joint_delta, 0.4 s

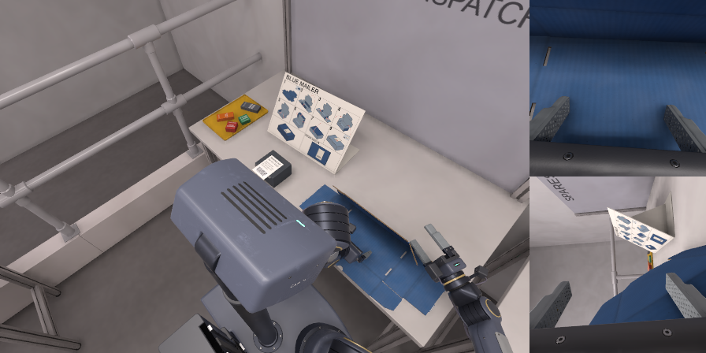R joints 68 60 67 110 34 39 -34, 483 -129 1004, 34 94 5, 2 5 -100, 110. L joints -64 60 -30 133 34 -36 9, 415 23 818, 74 -4 -68, -6 -100 0, 110. Torso joints 475. Base. Camera -48 -148 1831, 33 50 -80, 76 -65 -9

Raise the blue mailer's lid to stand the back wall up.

R564496486591483474461499 L510505505495492508502500 B500500500
